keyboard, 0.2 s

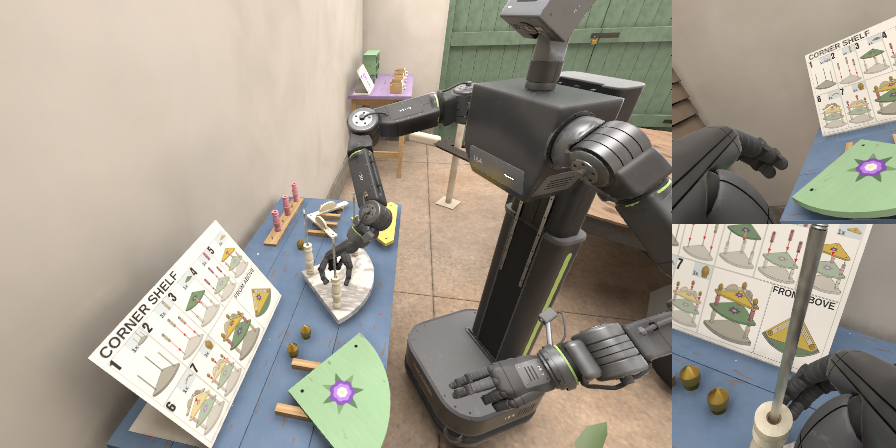R -25 608 643, -6 87 -48, -97 5 22, 41, tips 12 12 104, 20 66 105, 5 66 106, -8 34 55, -18 33 50. L 218 555 318, -46 86 22, 86 37 35, 81, tips 13 8 104, 20 -84 105, 5 -86 105, -8 -34 56, -18 -33 51. Base. Camera 729, -2 55 83, 100 4 0

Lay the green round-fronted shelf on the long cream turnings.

R> d4 r24 w12 q1 x1 L> a17 f21 s3 k3 q1 j5 x21 thumb 0 -7 0 index 0 6 0 middle 0 7 0
